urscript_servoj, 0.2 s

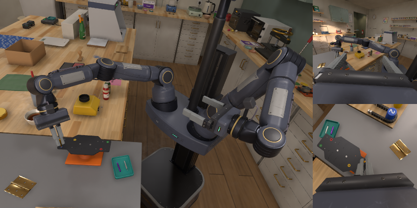R joints 11 72 62 28 -48 89 -73, 687 -123 90, 3 50 -87, 100 -7 -1, 5. L joints 61 4 34 101 58 103 64, 358 215 341, 7 -100 -7, -100 -6 -3, 110. Torso joints 497. Camera 848 453 702, -62 -52 -59, -71 69 14
servoj([0.1972, 1.2643, 1.0801, 0.4909, -0.8432, 1.5577, -1.2655]) # right
rq_move(244) # right
servoj([1.0620, 0.0745, 0.5895, 1.7679, 1.0088, 1.8050, 1.1093]) # left
rq_move(0) # left
set_torso([0.497])

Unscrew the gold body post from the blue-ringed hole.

servoj([0.1731, 1.2804, 1.0801, 0.4355, -0.8429, 1.5882, -1.3327]) # right
rq_move(221) # right
servoj([1.0621, 0.0756, 0.5893, 1.7672, 1.0084, 1.8054, 1.1092]) # left
